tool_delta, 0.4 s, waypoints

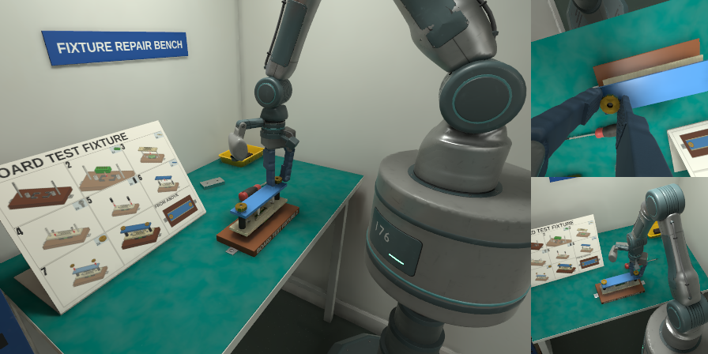R 19 374 760, 0 100 -1, -90 -1 -44, 28. Base. Camera 483, 0 43 90, 100 0 0

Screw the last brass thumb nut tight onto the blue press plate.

R488491500499499609497 B500500500
